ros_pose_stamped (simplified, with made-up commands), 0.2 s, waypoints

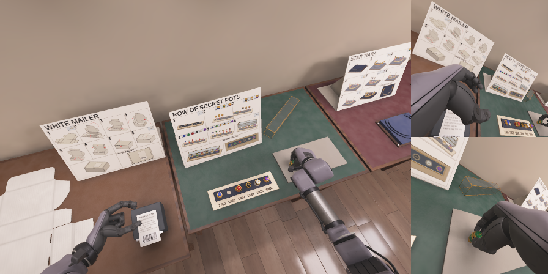R 424 -521 46, 1 -7 -100, 89 -46 4, 12, tips 15 34 124, 22 60 125, 5 60 124, -12 43 55, -28 40 51. L 370 171 236, 8 -90 -43, -96 -19 22, 48, tips 15 -15 124, 23 -78 126, 5 -78 126, -11 -40 66, -27 -38 59. Base. Head -17 60. Camera 224 -20 877, 48 -15 -87, -30 -96 0
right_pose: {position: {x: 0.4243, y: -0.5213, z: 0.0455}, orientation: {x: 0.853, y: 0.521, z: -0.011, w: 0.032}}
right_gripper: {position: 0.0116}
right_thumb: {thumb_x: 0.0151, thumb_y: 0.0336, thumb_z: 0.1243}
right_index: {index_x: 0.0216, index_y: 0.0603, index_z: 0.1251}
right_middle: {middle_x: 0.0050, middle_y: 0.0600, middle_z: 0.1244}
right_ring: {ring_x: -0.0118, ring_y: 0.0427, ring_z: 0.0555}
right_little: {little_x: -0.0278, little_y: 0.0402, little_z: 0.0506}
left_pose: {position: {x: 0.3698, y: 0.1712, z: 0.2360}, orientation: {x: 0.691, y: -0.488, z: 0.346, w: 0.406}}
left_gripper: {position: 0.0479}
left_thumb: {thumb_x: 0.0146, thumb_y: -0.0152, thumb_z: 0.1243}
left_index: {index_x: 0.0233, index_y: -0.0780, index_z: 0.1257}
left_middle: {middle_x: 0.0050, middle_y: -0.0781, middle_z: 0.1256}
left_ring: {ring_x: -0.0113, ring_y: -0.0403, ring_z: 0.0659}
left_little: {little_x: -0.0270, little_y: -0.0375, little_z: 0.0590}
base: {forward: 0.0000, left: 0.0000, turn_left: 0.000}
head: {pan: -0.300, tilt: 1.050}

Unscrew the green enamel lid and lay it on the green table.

right_pose: {position: {x: 0.4203, y: -0.5217, z: 0.0415}, orientation: {x: 0.729, y: 0.684, z: -0.001, w: 0.031}}
right_gripper: {position: 0.0000}
right_thumb: {thumb_x: 0.0162, thumb_y: 0.0479, thumb_z: 0.1201}
right_index: {index_x: 0.0206, index_y: 0.0514, index_z: 0.1221}
right_middle: {middle_x: 0.0050, middle_y: 0.0540, middle_z: 0.1218}
right_ring: {ring_x: -0.0116, ring_y: 0.0422, ring_z: 0.0559}
right_little: {little_x: -0.0274, little_y: 0.0397, little_z: 0.0511}
left_pose: {position: {x: 0.3693, y: 0.1717, z: 0.2360}, orientation: {x: 0.691, y: -0.488, z: 0.346, w: 0.406}}
left_gripper: {position: 0.0480}
left_thumb: {thumb_x: 0.0147, thumb_y: -0.0157, thumb_z: 0.1243}
left_index: {index_x: 0.0234, index_y: -0.0781, index_z: 0.1257}
left_middle: {middle_x: 0.0050, middle_y: -0.0782, middle_z: 0.1256}
left_ring: {ring_x: -0.0114, ring_y: -0.0403, ring_z: 0.0657}
left_little: {little_x: -0.0275, little_y: -0.0380, little_z: 0.0584}
base: {forward: -0.0001, left: 0.0001, turn_left: 0.000}
